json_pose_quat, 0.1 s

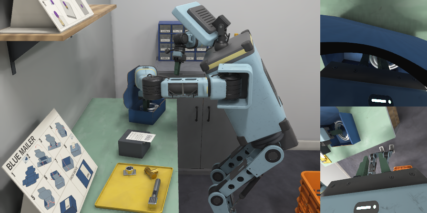R 388 -267 180, 4 41 -91, -9 -91 -41, 30. L 509 1 40, 0 1 -100, -12 -99 -1, 22. Base. Camera 63 1674 751, 20 -91 -37, -98 -21 0
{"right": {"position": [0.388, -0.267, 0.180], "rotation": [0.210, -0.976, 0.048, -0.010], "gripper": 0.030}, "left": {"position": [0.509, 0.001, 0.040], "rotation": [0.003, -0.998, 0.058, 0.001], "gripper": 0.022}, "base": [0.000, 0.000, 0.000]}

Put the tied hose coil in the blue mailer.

{"left": {"position": [0.509, 0.001, 0.024], "rotation": [0.001, -0.998, 0.058, 0.000], "gripper": 0.000}}
